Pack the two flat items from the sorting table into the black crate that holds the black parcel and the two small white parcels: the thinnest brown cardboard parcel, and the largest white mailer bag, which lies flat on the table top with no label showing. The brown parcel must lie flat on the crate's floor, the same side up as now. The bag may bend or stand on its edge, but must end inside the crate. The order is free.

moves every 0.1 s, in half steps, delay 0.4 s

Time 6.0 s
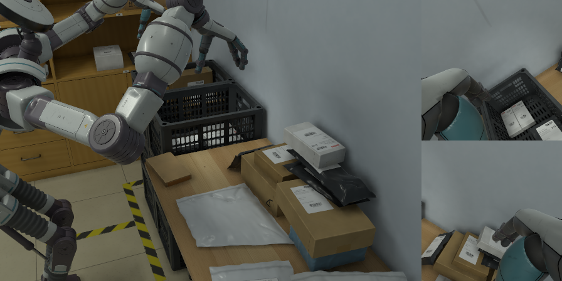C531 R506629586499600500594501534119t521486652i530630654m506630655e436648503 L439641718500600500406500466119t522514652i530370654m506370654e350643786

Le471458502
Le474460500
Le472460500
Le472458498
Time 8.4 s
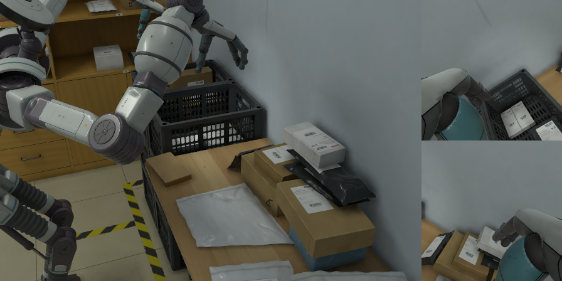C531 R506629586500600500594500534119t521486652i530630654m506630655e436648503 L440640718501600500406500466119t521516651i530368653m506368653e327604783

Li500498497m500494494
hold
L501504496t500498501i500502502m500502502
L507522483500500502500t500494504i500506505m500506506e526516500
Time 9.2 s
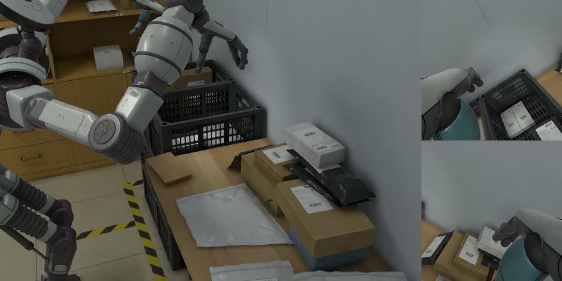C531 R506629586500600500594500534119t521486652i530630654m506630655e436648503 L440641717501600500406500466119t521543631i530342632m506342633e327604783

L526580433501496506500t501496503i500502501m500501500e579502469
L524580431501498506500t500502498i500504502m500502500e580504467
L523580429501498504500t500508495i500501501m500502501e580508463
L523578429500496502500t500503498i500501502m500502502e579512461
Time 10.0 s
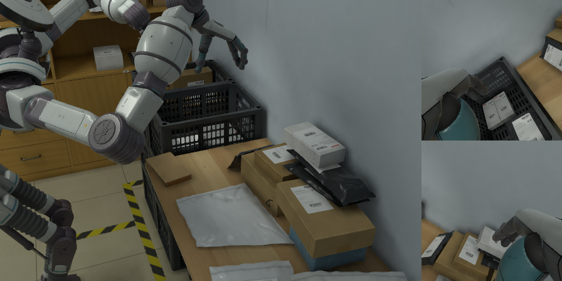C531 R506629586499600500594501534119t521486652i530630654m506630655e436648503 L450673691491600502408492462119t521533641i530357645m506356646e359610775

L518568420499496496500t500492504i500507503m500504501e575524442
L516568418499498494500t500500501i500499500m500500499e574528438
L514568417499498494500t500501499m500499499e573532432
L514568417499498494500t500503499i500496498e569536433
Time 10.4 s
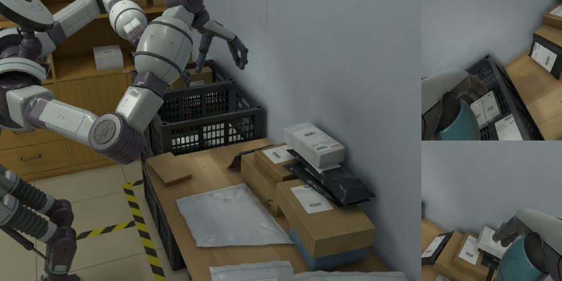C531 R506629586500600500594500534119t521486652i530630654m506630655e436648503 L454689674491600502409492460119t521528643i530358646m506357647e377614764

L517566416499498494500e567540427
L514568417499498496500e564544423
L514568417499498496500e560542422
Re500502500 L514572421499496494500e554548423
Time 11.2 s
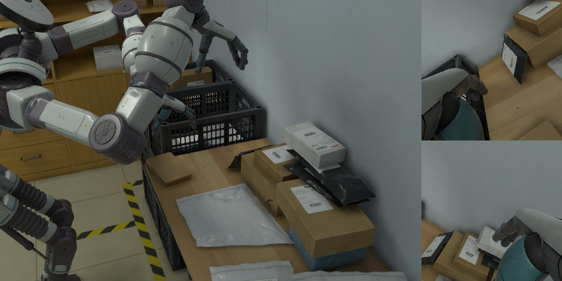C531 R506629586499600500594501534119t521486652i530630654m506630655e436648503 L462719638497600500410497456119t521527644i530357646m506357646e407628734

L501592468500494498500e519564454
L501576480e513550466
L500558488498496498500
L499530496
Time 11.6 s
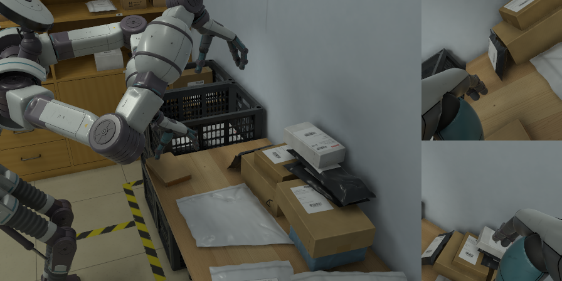C531 R506629586499600500594501534119t521486652i530630654m506630655e436648503 L464738624499600500412499453119t521527644i530357646m506357646e417641718

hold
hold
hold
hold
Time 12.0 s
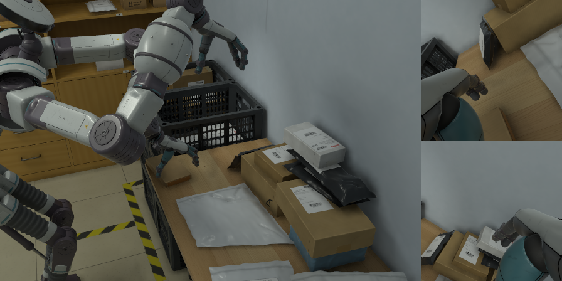C531 R506629586499600500594501534119t521486652i530630654m506630655e436649503 L464752620500600500413500450119t521527644i530357646m506357646e420653710

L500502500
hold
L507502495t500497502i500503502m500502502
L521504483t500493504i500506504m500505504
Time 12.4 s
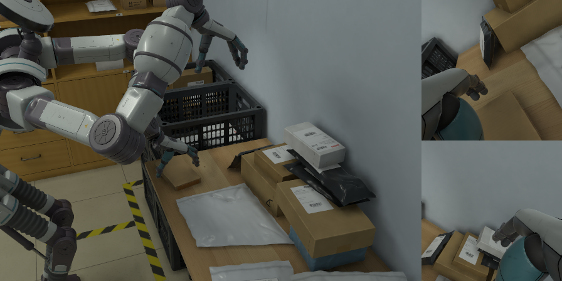C531 R506629586500600500594500534119t521486652i530630654m506630655e436648503 L465753620500600500414500450119t521527644i530357646m506357646e420653710

L537510471500498500500t500490506i500509506m500508506
L548518463t500490505i500511506m500510506e505556466
L543528466t500491504i500511505m500511504e497584477
L523540481t500491503i500511503m500511502e491588491
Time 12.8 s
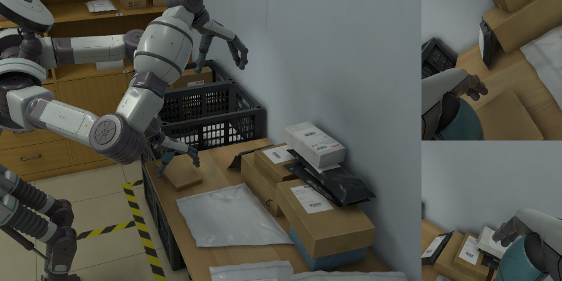C531 R506629586500600500594500534119t521486652i530630654m506630655e436648503 L466753619500600500414500450119t521526645i530359647m506358647e420654710

L507538495t500491502i500510501m500511500e490570499
L500522502500498498500t501501499i500503500m500506500e494536501
Lt501497501i500503501m500500501e495514503
Lt501485504i500508503m500503501
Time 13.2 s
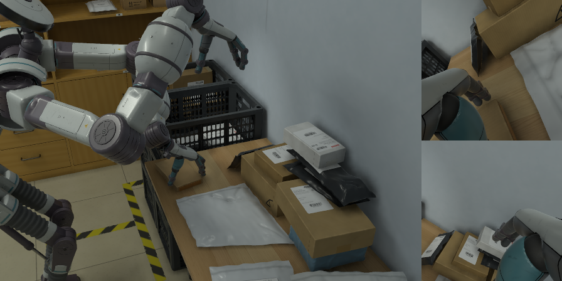C531 R506629585499600500594500534119t521486652i530630654m506630655e436648503 L474757613499600500414499449119t521515651i530370653m506369654e421664704

Lt500474506i500515504m500507501
Lt501471505i500519503m500509500
L500506500
hold
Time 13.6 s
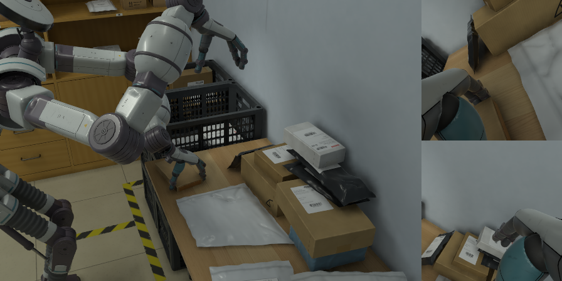C531 R506629586500600500594500534119t521486652i530630654m506630655e436648503 L475761612500600500415500448119t521515651i530375654m506375654e419673704

hold
Li499517503
hold
hold
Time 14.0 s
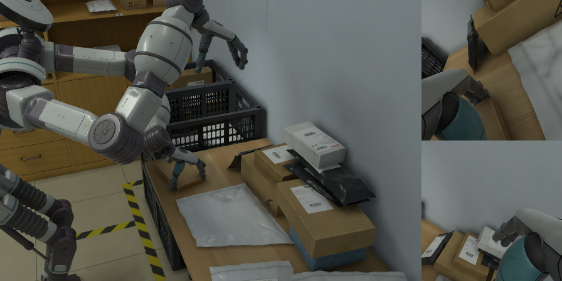C531 R506629586500600500594500534119t521486652i530630654m506630655e436648503 L475761612500600500415500448117t521514652i530376654m506376654e419674704

Rt500502501i500498501m500497500 L502480502
Rt500506501i500494501m500494500 L506454503e505468507
Rt500509501i500491501m500491500 L508424501e507450509
Rt500510501i500490500m500490500 L506404501e504444511
Rt500506500i500491500m500489500 L508392503e504438511
Rt500504500i500496500m500495500 L509394507e502440512
Rt500504500i500497500m500496500 L508398515502496502500e500444514
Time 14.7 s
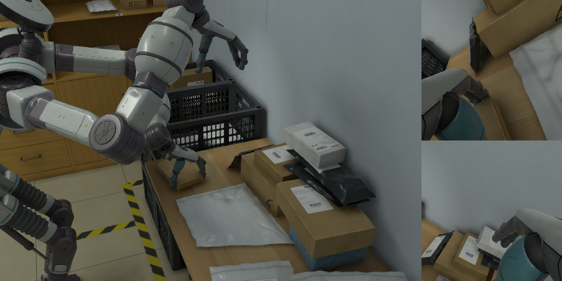C531 R506629586499600500594500534119t521488652i530628654m506628654e436648503 L475759612500600500415500448117t521513652i529375654m506376654e420671705

R502504498t500503500i500499500m500499500 L510400528502492502500e494444523
R501526492500508500500t500508501i500495500m500497500 L509410548502488500500e491450531
R502548486500514500500t500501500i500499500m500499500 L508422568502482500500e485456544
R505576479500520500500t500504500i500498500m500498500 L506446584502478500500e482472550
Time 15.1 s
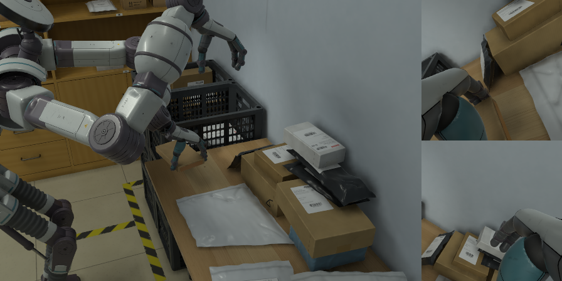C531 R506629586500600500594500534096t522499653i530615655m506616654e436648503 L477738613501600500415500448117t521513652i529375654m506376654e420659708

R506592473500526500500t500498499i500502500m500501500 L508464596502474500500e477476557
R506604471500528500500 L505484604504472501500t499473505e475488559
R509602469500530500500m500501500 L504492606504472501500e473494559
R507604469500530500500 L504500606504472501500e474480551
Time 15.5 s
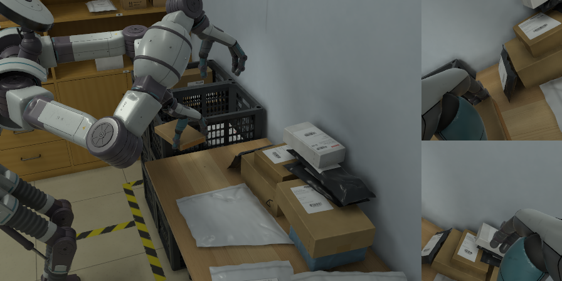C531 R506635584499600500596501529087t522505654i530611655m506613654e434650500 L479716623501600500420501440117t522513652i529375654m506376654e418648715

R507604469500530500500 L504500608504472501500e473460547
R507604469500530500500 L504500606504472501500e471448542
R507604469500530500500 L503500606502472500500e469454542
R506602471498528500500 L504500606502472500500e469476544
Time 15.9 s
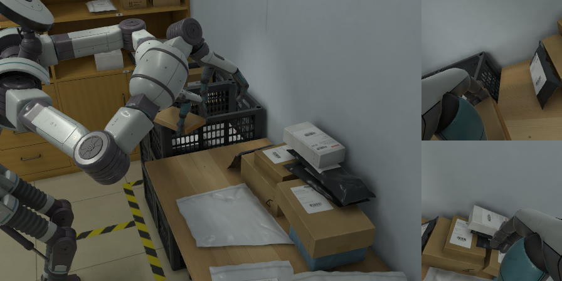C531 R508653578500600500599500511089t522503653i530613655m506613654e426657491 L480711642502600501431502427117t521513652i529375654m506376654e413645728

R507604469498528500500 L504502606504472501500e471496542
R508604471500530500500 L504502606504470501500e472492538
R508604471500530498500 L503498606504470501500e474466528
R506606473500528500500e492516497 L503500606504470501500e476470525
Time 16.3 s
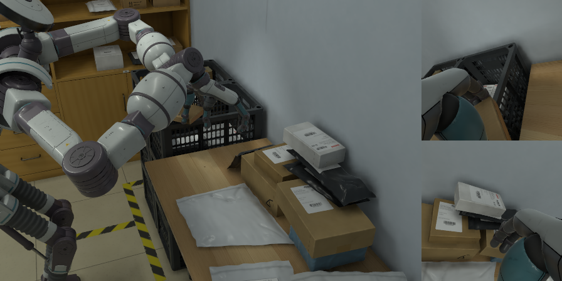C531 R509676572499600500599501488090t522503653i530613655m506613654e420661486 L480711665502600502448503415118t521513652i529375654m506376654e406636739

R508604475500526500500e496524501 L503498604504468501500e478490527
R511604481498522500500 L505502604504466503500e478504527
R512610488498520500500 L504508606504466503500e483492518
R515606492500518500500 L506502606504466501500e484474512
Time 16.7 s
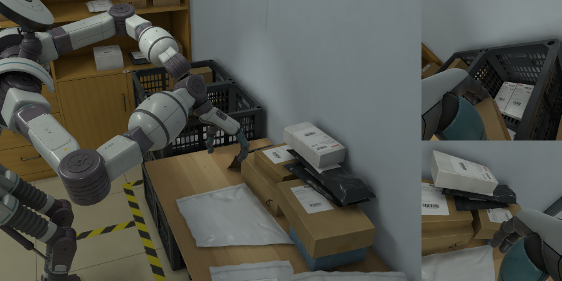C531 R511698565499600500594501466090t522503653i530613655m506613654e416666483 L481711689502600503468504405118t521513652i529375654m506376654e399633747

R515608494500516500500 L503498604504466501500e486484512
R515604496498514498500 L503498600504466501500e490504515
R516598504498512498500 L502504595504468501500e494512513
R515580506500508500500 L504504581504474501500
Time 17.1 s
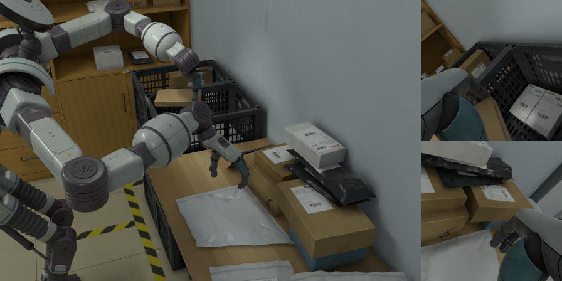C531 R514724560500600500585500448090t522503653i530613655m506613654e416672485 L482712715500600505496505400118t521513652i529375654m506376654e394631753

R511560506500506500500 L503500559504480501500
R504532501 L500496528
R500510498
L498498498
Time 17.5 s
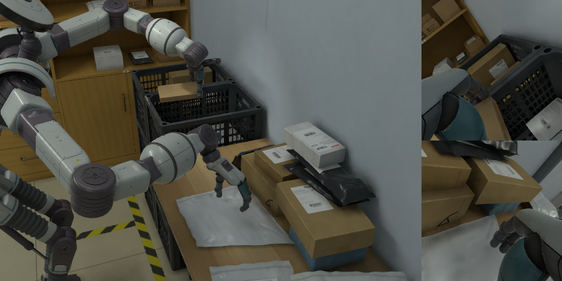C531 R517747559500600500579500438090t522503653i530613655m506613654e419681490 L482712737498600507521507403118t521513652i529375654m506376654e391631756

L500500500
R500500502 L502500500500500502500
L500500500
L500512500
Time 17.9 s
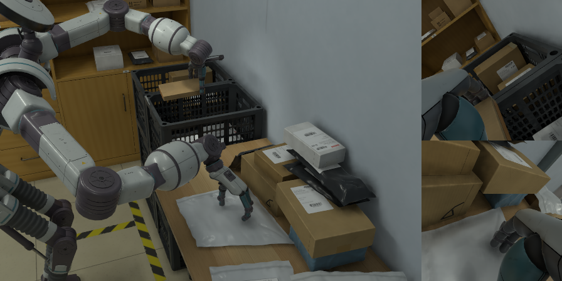C531 R519755560500600500577500436090t522503653i530613655m506613654e420685492 L483712745498600508530508405118t521513652i529375654m506376654e391632757

L498536500502500502500
L498562500504500503500e514526490
L500586502506500501500e518536487
L501592504506500501500e518546487
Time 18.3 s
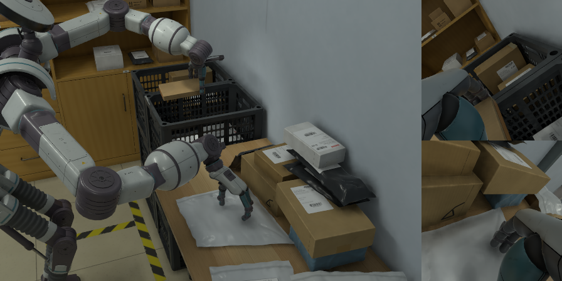C531 R519755560500600500577500436090t522503653i530613655m506613654e420685492 L483713745497600508530509405118t521513652i529375654m506376654e391632757

L497596504504500503500e516554488
L499584504502500500500e512548490
L495580505e509546491
L495578507e507544493
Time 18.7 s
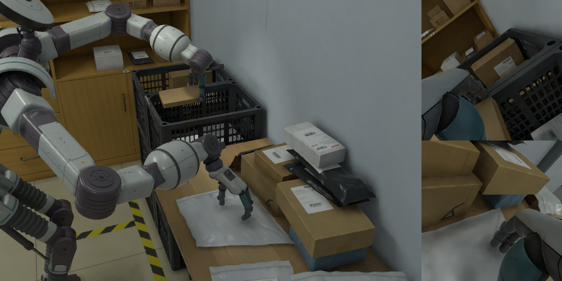C531 R519755560500600500577500436090t522503653i530613655m506613654e420684492 L483725745497599511530511405118t521513652i529375654m506376654e394638755

L497576508e507542491
L497572504e508540489
L497562504
L498556502
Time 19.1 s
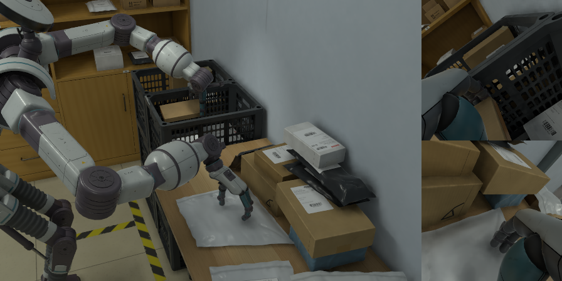C531 R519755560500600500577500436090t522503653i530613655m506613654e420685492 L483742746496599513530514406118t521513652i529375654m506376654e397649753

L498556502
L498556502500500500500
R500500500 L498556502e508532485
L500556502e509530483
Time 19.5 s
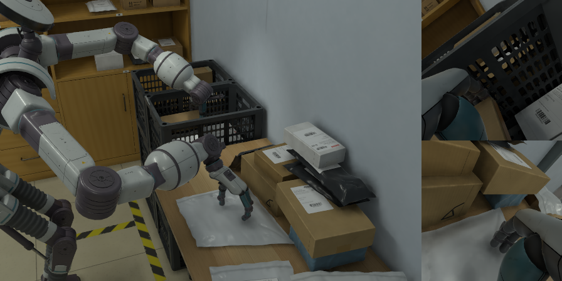C531 R519755560500600500577500436090t522503653i530613655m506613654e420685492 L482760748496599513530514406118t521514652i529375654m506376654e398658751

L500556502e506534485
L498556502e504536484
L498556502e502538484
L500552502e502534484
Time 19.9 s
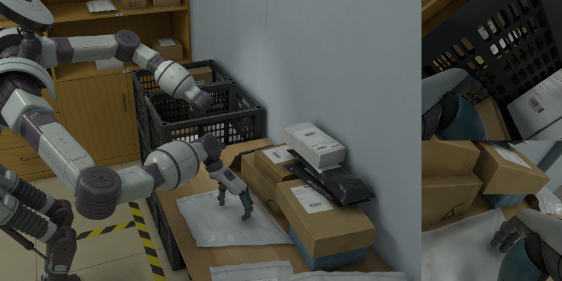C531 R518755560500600500577500436090t522503653i530613655m506613654e420685492 L482773748495599513530514406118t521514652i529376654m506376654e400666747

L498546502e504530484
L498532502
L500514502
Lt502472505i501518503
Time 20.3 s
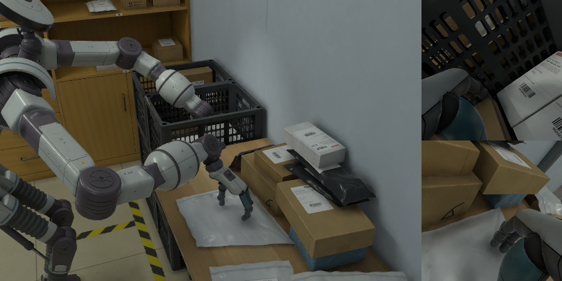C531 R518755560500600500577500436090t522503653i530613655m506613654e420685492 L482785748495599513530514406118t521514652i529376654m506376654e401674743

hold
hold
R502504500
R502508502
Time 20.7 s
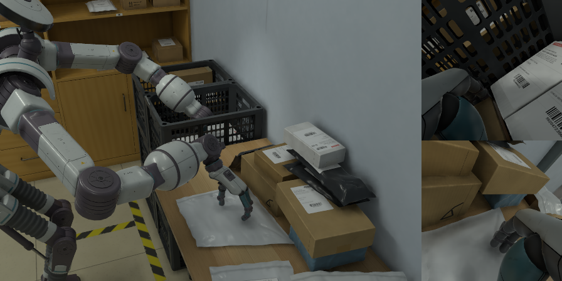C531 R518755560500600500577500436090t522503653i530613655m506613654e420685492 L482791748496599513530513406118t520513652i529375654m506376654e401678741

R502512502
R502512502
R502512500
R502512502
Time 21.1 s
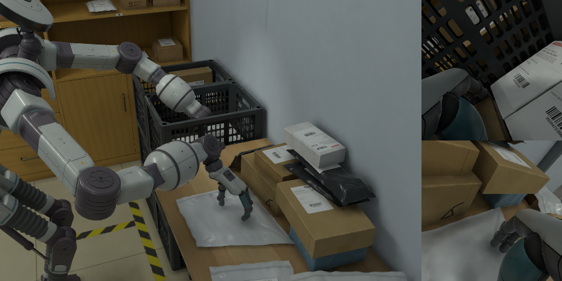C531 R518755560500600500577500436090t522503653i530613655m506613654e420685492 L482791748496599512531513406117t520513652i530375654m506376654e401678741

R502512502
R502514502 Lt503472505i499518503
R502514502
R502516502
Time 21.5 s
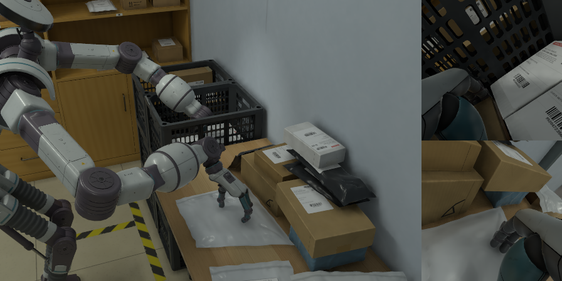C531 R518757560500600500577500436090t522503653i530613655m506613654e420686493 L482791748496599512531513406117t520513652i530375654m506376654e401678742

R502502500 L502502500500500500500
Rt500499501
hold
R500504500
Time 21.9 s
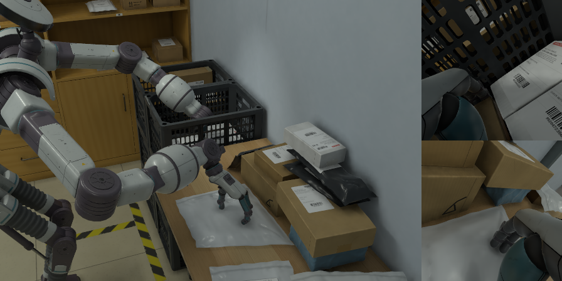C531 R518760560500600500577500436090t522503653i530613655m506613654e420687493 L482791748496599512530513406117t520513652i530375654m506376654e401678741

hold
hold
Rt500499500m500499500
Rt500504500i500497500m500498500
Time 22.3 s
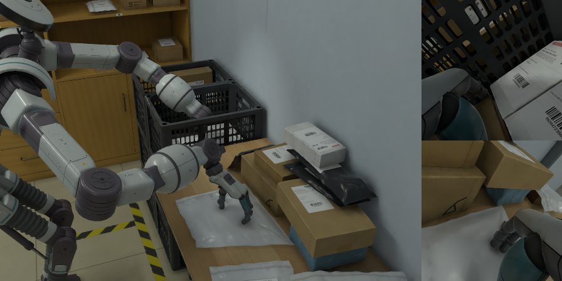C531 R518760560500600500577500436091t521502654i530613655m506613654e420686493 L482791748496599511530512405117t521513652i530375654m506376654e401678742

Rt500508500i500494500m500496500 Lt502480504i500512502m500506500
R500506502t500510500i500493500m500496500 Lt501494502i500504501m500502500
R495510503t500507500m500496500 L503504496t500501500i500499500m500499500
R478508511t500504500i500497500m500496500 L503502494
R457506520t500502500m500496500 L503502492t500500499m500499500
R435506529t500499500 Lt500501499i500501501m500499500
R423506531 L503496494t500504497i500499500m500497500
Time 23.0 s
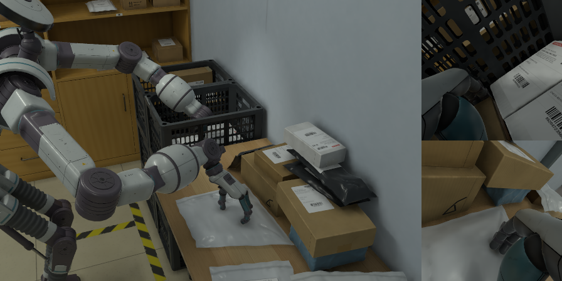C531 R518760560500600500577500436080t521509654i530608655m506610654e420686493 L482791748496599512530512406119t521515651i530374654m506375654e401678742

R415506528 L500476498i500495499m500493499
R410508519t499496500 L500454500t501503498i500494497m500492498
R408508507i500495500 L500434500t501500500m500496498e497454520
R412506493i500496500 L501424496t501499501i500498499m500499499e495446521
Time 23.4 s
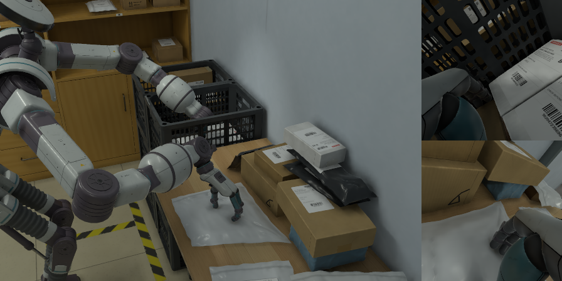C531 R509760564501600500577499436077t522513654i530610655m506609654e418686491 L483791746496599512530512406119t521516650i530372654m506373654e401678741

R425506485 L503412494t500498502e497446522
R442508483t499497499 L503414490t500499501e495446519
R467506491 L505416491e498450514
L505422491e497452510
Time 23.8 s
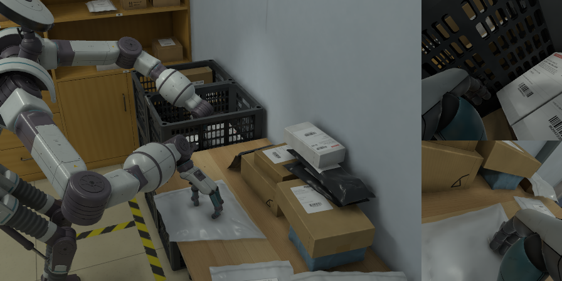C531 R491760567501600500577499437076t522511654i530608654m506607654e413685486 L483780746497599512530513406119t521519649i530367652m506366652e401672744

Rt499499500i500498500m499498500 L505440491
Rt499500500 L503456494
L500480498
R498504500 L502492498
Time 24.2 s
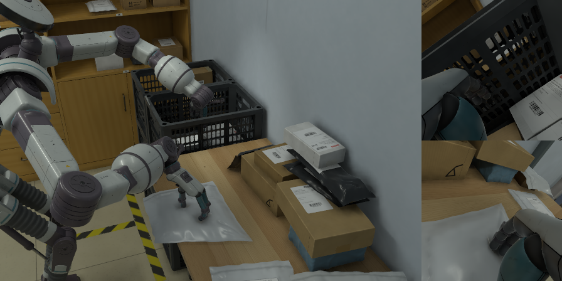C531 R481760565501600500577499436077t522509653i530607654m506607654e409681481 L483761744497599512530513406119t522517650i530366652m506366652e400660748

hold
R498504498
R496504497 L500494500t500498501i500503501m500501501
R490504497t499495501i500502501m500503501 L499472496502506500500t500495502i500506502m500505502
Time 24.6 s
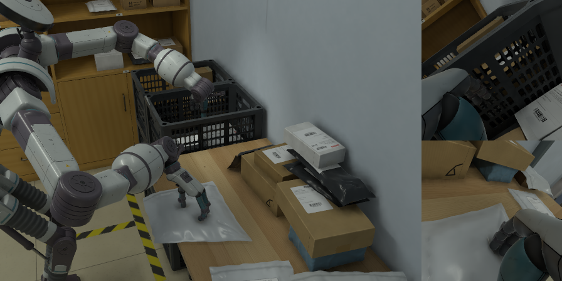C531 R481760565500600500577500436077t523510653i529607654m506606654e409681481 L484754743496599512530513406119t522517650i530367652m506366652e399655750

R485504494t499489501i500510501m500511501 L495446491504512501500t500492503i500509503m500508502
R481504493t499486500i500513500m500514500 L494422487506516501500t500490502i500509502m500510501e488442514
R483504493t498487499i500511499m499512499 L492406485506518501500i500507501m500511500e486430514
R489502494t498488498i500508499m499510499 L491398480508520501500t500495500i500508500m500511500e482426513
R494498497t498488498i501505499m499507500 L489400478508522501500t499495500i500508500m500511500e480430513
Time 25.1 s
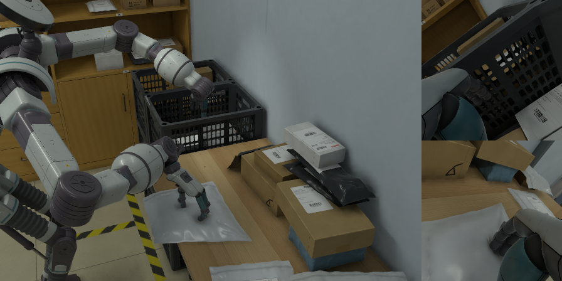C531 R481760564500600500577500436077t523509653i529607654m506606654e408681481 L484753743496599512530513405119t522516650i530368652m506367653e399653750

R498492500t498488497i501504499 L485406465508526503500t499493500i500510500m500510500e482434510
R498484500t498489497 L479414448510528501500t500491500i500510500m500510500e483438504
R498474500t498489497 L474430429510532499500t500489500i500505500m500505500e488448498
R502464498t500498500i500501500m500498500 L470448415510532498500t500494500i500505500m500504500e495454491
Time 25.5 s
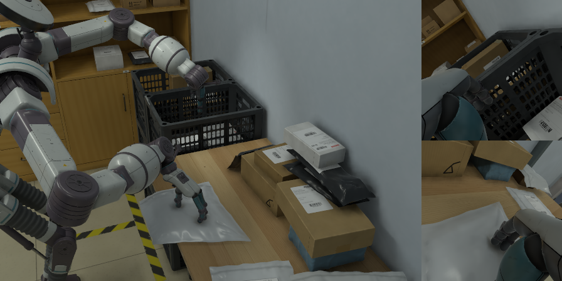C531 R478760563500600500577500436099t522500654i529621655m506620654e407679480 L482732739499598518515518403103t522505653i530381655m506382654e395639753

R501458492t501504501i499498500m500497500 L463476406510532499500t500495500e507466481
R508444485t501506502i499497501m500497500 L466484400509530497500i500501500m500501500e514472474
R516436474 L463496397509530497500t500491500i500505500m500503500e521484469
R528424460 L463494397509530497500t500498500i500501500m500501500e524482463
